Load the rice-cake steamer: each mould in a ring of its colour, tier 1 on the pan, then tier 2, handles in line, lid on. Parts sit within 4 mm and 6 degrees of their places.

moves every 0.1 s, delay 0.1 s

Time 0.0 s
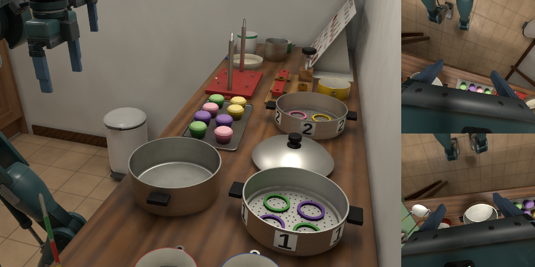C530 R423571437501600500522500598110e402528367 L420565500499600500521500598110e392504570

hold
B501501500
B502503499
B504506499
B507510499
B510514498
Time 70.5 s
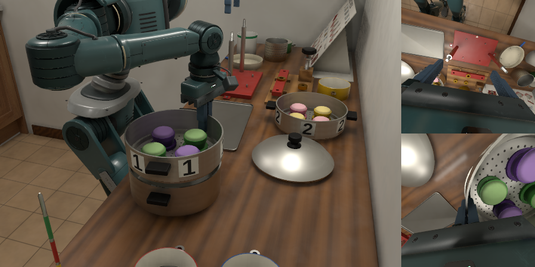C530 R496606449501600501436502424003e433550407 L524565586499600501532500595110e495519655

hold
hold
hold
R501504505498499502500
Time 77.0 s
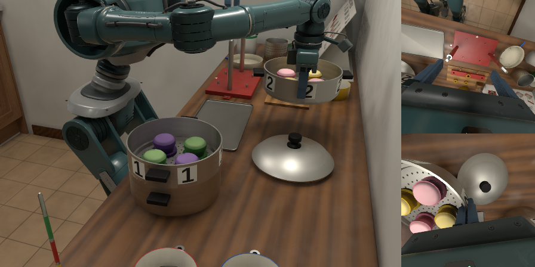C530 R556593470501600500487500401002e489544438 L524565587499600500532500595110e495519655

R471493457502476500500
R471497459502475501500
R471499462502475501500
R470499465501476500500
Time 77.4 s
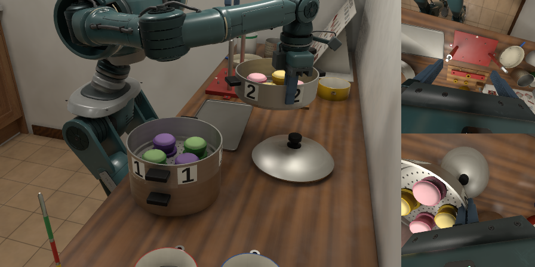C530 R544591453501600500524500403002e475545424 L524565587499600500532500595110e495519655

R469499466501476500500
R469499468502475501500
R468499470502475501500
R467499472501476501500
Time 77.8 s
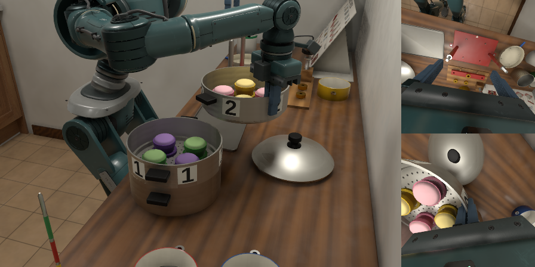C530 R530592439501600500557500418002e460546414 L524565587499600500532500595110e495519655

R465498474501476501500
R465498476502477502500
R466498479502478502500
R469498482501480502500
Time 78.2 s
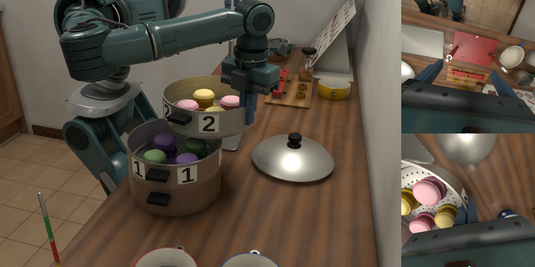C530 R517591430501600501580500439002e448548410 L524565587499600500532500595110e495519655

R473499486501484501500
R478499489501488501500
R484499492501491502500
R489498495500494502500
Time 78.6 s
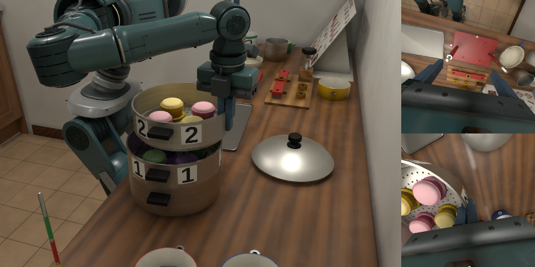C530 R506592424501600501592499460002e434549407 L524565586499600501532500595110e495519655

R494498498500497502500
R497498499
R499499500501500502500
hold
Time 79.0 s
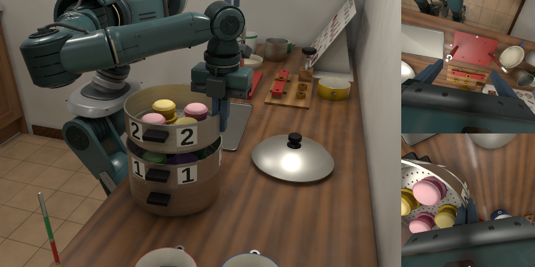C530 R504592423501600501593500463002e432549407 L524565587499600501532500595110e495519655

hold
R500499500501500502500
hold
R499498501500500502500
R499498501
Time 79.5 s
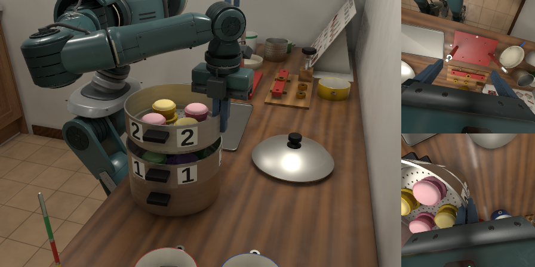C530 R505592423500600501593500463002e433549407 L524565587499600501532500595110e495519655

R499499500
R499503498
R498507496
R497512497500499501500
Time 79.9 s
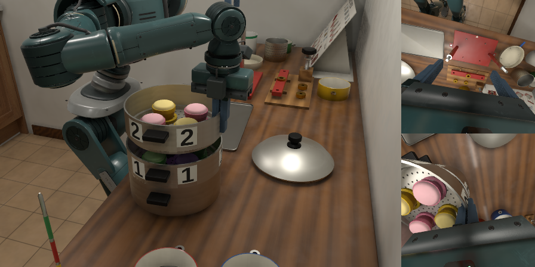C530 R504593423500600501593500463002e432550407 L524565587499600501532500595110e495519655

R498514498
R499511500e498499500
R499507500
hold
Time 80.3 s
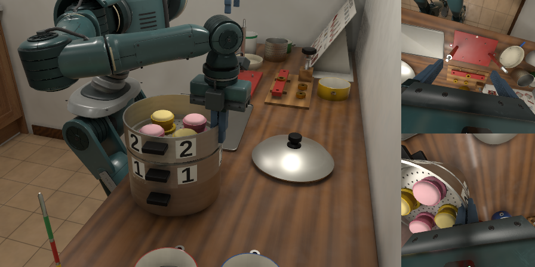C530 R504598422500600500593500464002e431550407 L524565586499600501532500595110e495519655

R499500501501500502500
R500499501
hold
R500500500500500500516
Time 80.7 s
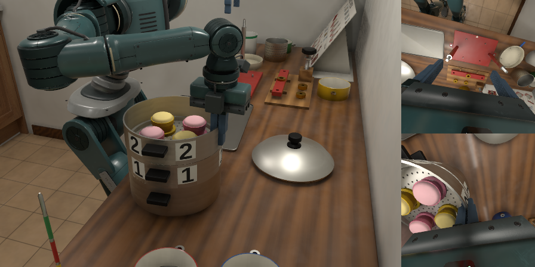C530 R504599422500600501593500464002e431550407 L524565586499600501532500595110e495519655

hold
hold
hold
R500499500
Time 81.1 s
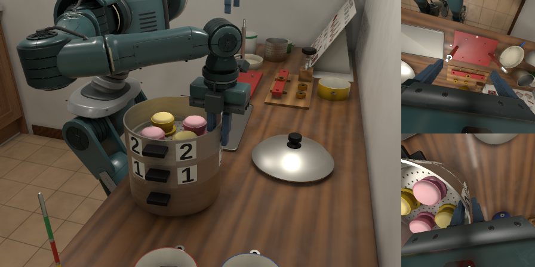C530 R504599422501600501593500464018e431550407 L524565587499600501532500595110e495519655

R500491500
R500482500
R500471501
R502466502500500500529
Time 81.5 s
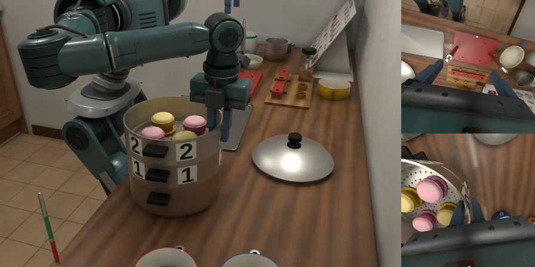C530 R504594422500600501593500464018e432549407 L524565587499600501532500595110e495519655

R508475506499501500500
R516488512498501501500
R527497521497502501500
R537501528496503501500
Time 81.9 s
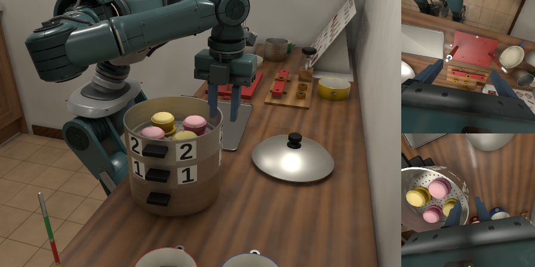C530 R507585425500600500593500463037e437547407 L524565587499600501532500595110e495519655

R545507534496503501500e554491517
R549514539495503502500
R551522540495503502500
R551530540495503501500
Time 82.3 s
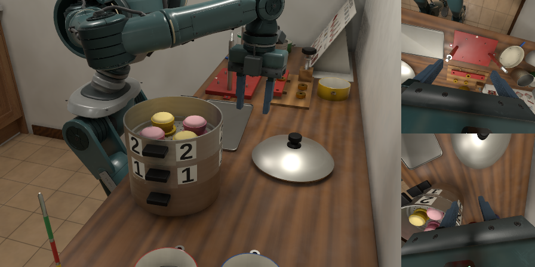C530 R525587438497600493591500459047e459544414 L524565587499600501532500595110e495519655

R549536538495503501500
R546539536496503501500
R537537529496503501500
R527532522497502500500
